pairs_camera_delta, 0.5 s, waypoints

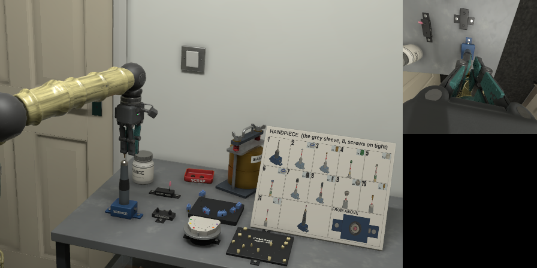R -227 45 1786, -7 95 31, -43 26 -86, 8. Base. Camera 896, 5 -94 -34

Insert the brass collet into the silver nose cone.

position x=-1 y=+12 z=+5 rotation rx=+0.1 ry=+0.0 rz=+0.0 grip=-8 | base forward=+0 left=+0 turn_left=+0.0
